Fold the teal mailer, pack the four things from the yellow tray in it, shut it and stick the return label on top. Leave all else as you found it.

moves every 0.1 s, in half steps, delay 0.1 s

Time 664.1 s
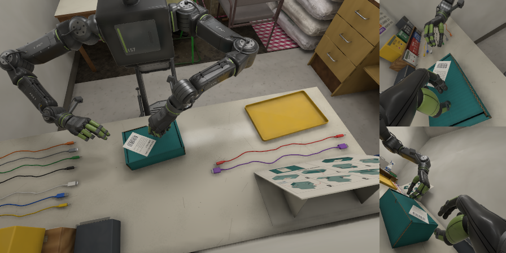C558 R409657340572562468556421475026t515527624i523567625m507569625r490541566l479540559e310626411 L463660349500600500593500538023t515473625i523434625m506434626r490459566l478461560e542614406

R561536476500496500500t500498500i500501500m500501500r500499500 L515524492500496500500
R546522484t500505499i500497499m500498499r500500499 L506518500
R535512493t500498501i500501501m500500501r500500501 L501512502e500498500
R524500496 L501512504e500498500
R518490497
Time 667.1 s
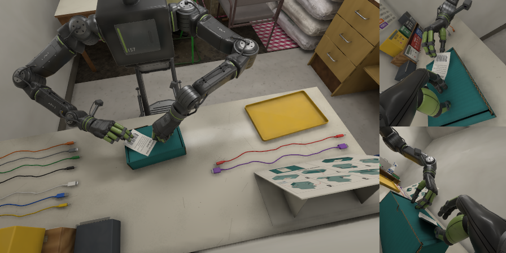C558 R428656341573562469557421476026t516527624i524567626m507568625r490540567l479540559e318634402 L464663347499600500592501540027t515474625i524431626m506433626r490460566l479461559e542615406

Rt499504500i500493499m500495500 Li500502499m501498501
R501500502 Lt500506501i500503499
R501502502i500494500m500495500
R503502503t500503500i500496500m500495500 Lt499505501
R503502505t500503500i500496500m500495500 L505512505t499504501
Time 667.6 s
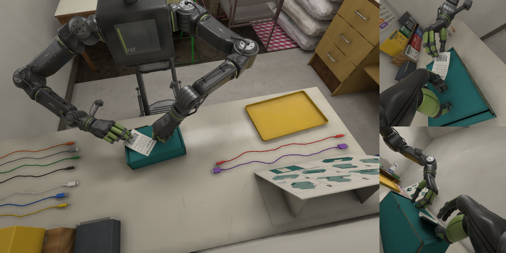C558 R428657341573561469557421476015t515531624i524560626m507562625r490540567l479540559e318635402 L464663347499600500592501540026t515475625i524434625m507433626r490460566l479461559e542615406

R501502504i500494500m500495500
R501502504t500503500i500495500m500494500 Lt499504501m500499501
R501504502t500504500i500495500m500495500 Lt499503501
Ri500495500m500494500 Lt498503500
R501502502500502500500t500504501
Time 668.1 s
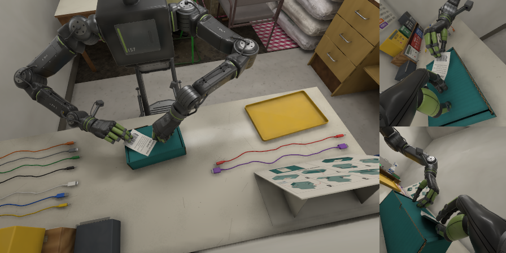C558 R428658341573562469557421476002t515536624i524553626m507553626r490540567l479540559e318635402 L465663347499600500592501540026t515474625i524434625m507433626r490460566l479461559e542615406

R503502505t500504500 Lt498502500
Rt500505500
Ri499497499m500499499 Lt498501500m499500500
Rt501508497i498494498m499496498r500500499
Rt502514495i497491497m499492496r500500497l500500497 Lt498500500
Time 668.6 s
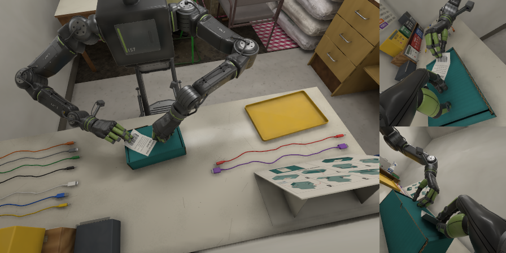C558 R428659342572561469556421475000t514538625i524551626m507551625r490540566l479540559e318636403 L465663347499600500592501540026t515475625i524434625m506433625r490460566l479461559e542615406

Rt502518493i497490496m499491496
Rr500500497 Lt499500500
R502496501r500500497l501500498 Lt499499500m501501500
R502492501i498491496r500500497l501501498 Lm501502500
R504488501r500500497l501501498
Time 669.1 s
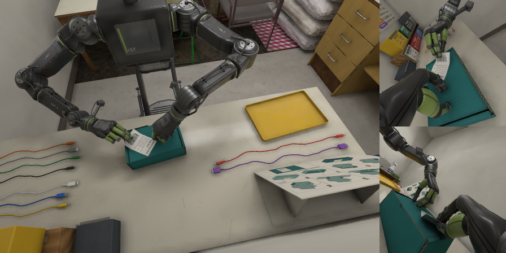C558 R428658342573561469556421475000t514539624i524550625m507549625r490540562l479540555e318636403 L465663347499600500592501540025t515474624i524434625m506433625r490460566l479461559e542615406

R504488501r500500497l500500498 Lt499499500
R504488501l500500498 Lt499498500
R504486501r500501497l500500498 Lm500502501
R504486499
R504488501
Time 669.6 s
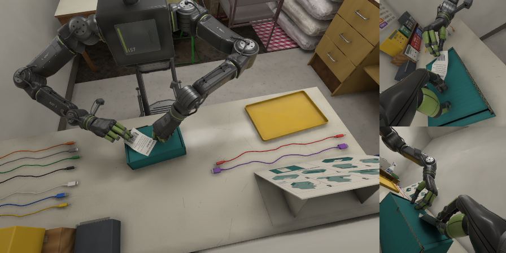C558 R429655341572561469556421475000t515540624i525550625m507548625r491541558l479540552e318634402 L465663347499600500592501540025t515474625i524434625m507434625r490460566l479461559e542615406

R504488501i496490496m499495497r499501499l500501499 Lt499497500
R504486501 Lm499501500
R504488499
R504488499m499494497r500501499
R504488499 Lt499497499
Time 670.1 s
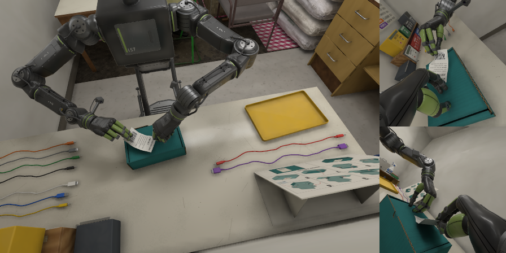C558 R430652341572561469556421475000t515541624i524549625m506548625r490542557l479541551e318633401 L465663347500600500592501540023t515473625i524434625m506434626r490460566l479461559e542615406

R504490499 Lt499497499
R506490500
R506490500
R505490497
R505488497 Lt499496499
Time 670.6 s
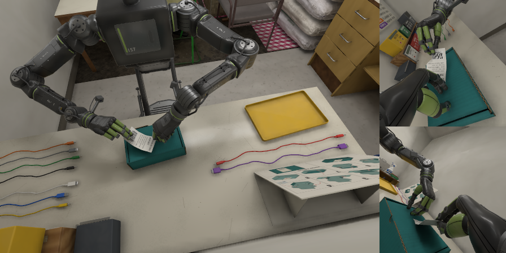C558 R431650340572562469556421475000t515541624i524549625m505548625r490542556l479541551e319631399 L465663347500600500592501540024t515473625i524434625m506434625r490460566l479461559e542615406

R504490499 Lm501500500
hold
hold
Rt500515494r500501499
hold
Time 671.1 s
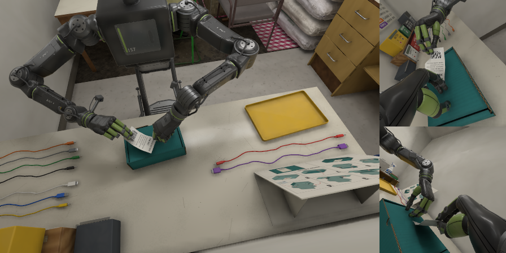C558 R431649340572562469556421475000t515541624i524549625m505548625r490542556l479541551e319631399 L465663347500600500592500540023t515472624i524434625m507434625r490460566l479461559e542615406

hold
Lm500500501
R501498502
hold
hold
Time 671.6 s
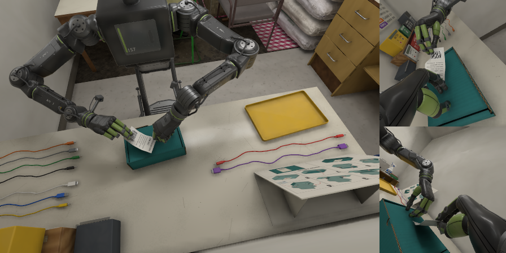C558 R432649340572562469556421475000t514541624i524549625m505548625r490543556l479541551e319631399 L465663347500600500592501540023t515472624i524434625m507435625r490460566l479461559e542615406

R502498501 Lm499499501
R504494501
R504490499
R504488499 Lt499497500
R504488499
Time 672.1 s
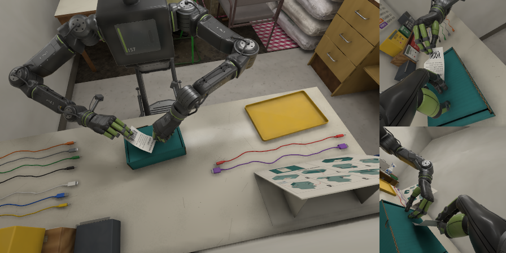C558 R432647340572562469556421475000t514541624i524549625m505548625r490543556l479541551e319630398 L465663347499600500592501540023t514472624i524434625m506434625r490460566l479461559e542615406

R504488499 Lm500498501
R502488499 Lt500497500
R502488501
R504488501t499514494 Lm501499501
R504486501
